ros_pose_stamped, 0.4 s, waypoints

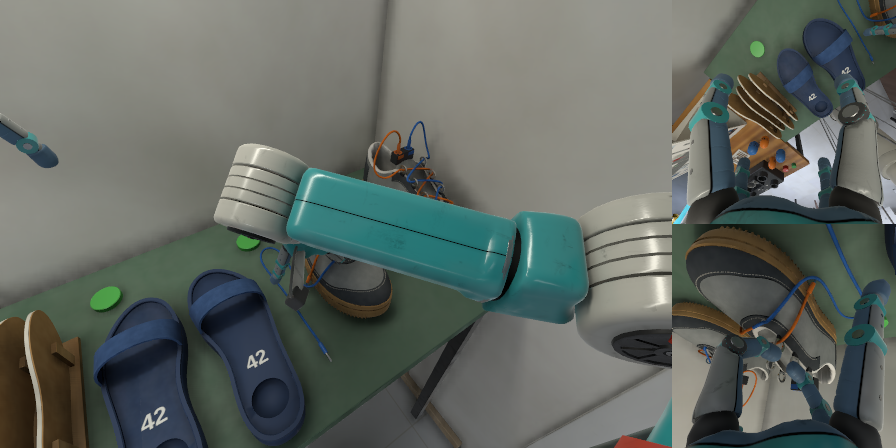R 420 -226 114, 33 -48 -81, 94 14 31, 13, tips 0 -13 111, 93 0 111, 0 13 111, -96 0 108. L 479 88 312, 0 0 -100, 0 -100 0, 126, tips 0 73 123, 73 0 123, 0 -73 123, -73 0 123. Base. Head -36 44. Camera 142 -49 462, 58 -42 -70, -59 -81 0
right_pose: {position: {x: 0.4196, y: -0.2256, z: 0.1138}, orientation: {x: 0.654, y: 0.693, z: -0.062, w: 0.299}}
right_gripper: {position: 0.0126}
right_thumb: {thumb_x: 0.0000, thumb_y: -0.0130, thumb_z: 0.1113}
right_index: {index_x: 0.0930, index_y: 0.0000, index_z: 0.1114}
right_middle: {middle_x: 0.0000, middle_y: 0.0130, middle_z: 0.1110}
right_ring: {ring_x: -0.0960, ring_y: 0.0000, ring_z: 0.1083}
left_pose: {position: {x: 0.4788, y: 0.0878, z: 0.3124}, orientation: {x: -1.000, y: 0.000, z: 0.001, w: 0.000}}
left_gripper: {position: 0.1261}
left_thumb: {thumb_x: 0.0000, thumb_y: 0.0727, thumb_z: 0.1231}
left_index: {index_x: 0.0728, index_y: 0.0000, index_z: 0.1231}
left_middle: {middle_x: 0.0000, middle_y: -0.0728, middle_z: 0.1231}
left_ring: {ring_x: -0.0728, ring_y: 0.0000, ring_z: 0.1231}
base: {forward: 0.0000, left: 0.0000, turn_left: 0.000}
head: {pan: -0.629, tilt: 0.775}

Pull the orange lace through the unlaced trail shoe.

right_pose: {position: {x: 0.4192, y: -0.2177, z: 0.0993}, orientation: {x: 0.645, y: 0.655, z: -0.224, w: 0.323}}
right_thumb: {thumb_x: 0.0000, thumb_y: -0.0129, thumb_z: 0.1113}
right_index: {index_x: 0.0963, index_y: 0.0000, index_z: 0.1082}
right_middle: {middle_x: 0.0000, middle_y: 0.0129, middle_z: 0.1111}
right_ring: {ring_x: -0.0958, ring_y: 0.0000, ring_z: 0.1085}
left_pose: {position: {x: 0.4794, y: 0.0882, z: 0.3121}, orientation: {x: -1.000, y: 0.000, z: 0.001, w: 0.000}}
